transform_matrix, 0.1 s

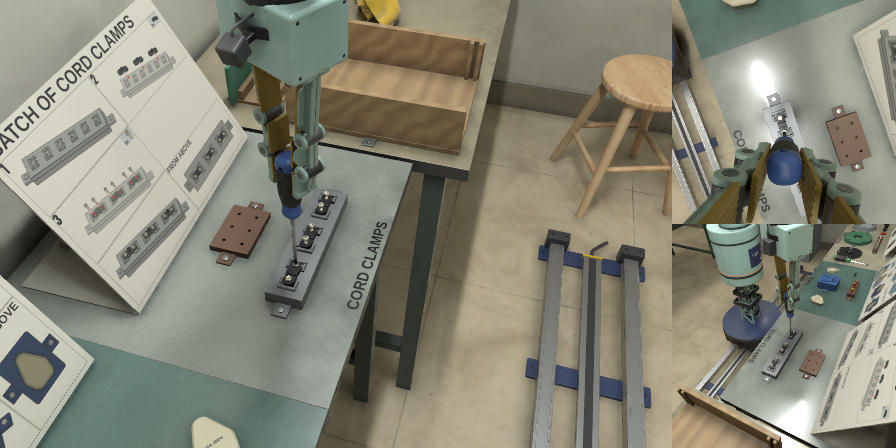R 624 -531 209, 0 0 -100, 89 -46 0, 32. Camera 394 28 726, 21 -67 -71, -96 -29 0
matrix: 0.462 0.887 -0.003 0.624 0.887 -0.462 0.003 -0.531 0.001 -0.004 -1.000 0.209; gripper: 0.032

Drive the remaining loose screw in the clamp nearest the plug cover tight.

matrix: 0.743 0.670 -0.001 0.623 0.670 -0.743 -0.005 -0.531 -0.004 0.004 -1.000 0.205; gripper: 0.000
